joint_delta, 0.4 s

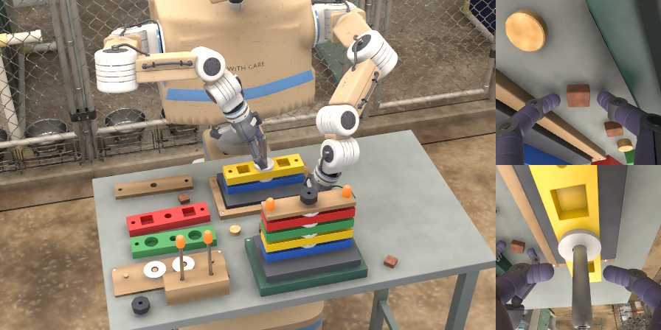R joints 114 15 -94 116 -58 10 29, 320 5 973, 5 42 -91, -98 17 3, 48, tips 0 -32 130, 0 32 131. L joints 109 1 -129 64 -45 47 -44, 456 64 879, -17 -30 -94, 87 -50 0, 40, tips 0 29 146, 0 -28 146. Torso joints 446. Base. Camera 1748 -357 2168, -75 17 -64, 22 97 -1

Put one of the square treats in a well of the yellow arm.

R505500505497497509500501t500497503i500502502 L500500500500500500500501t500500499i500500500 B500500500
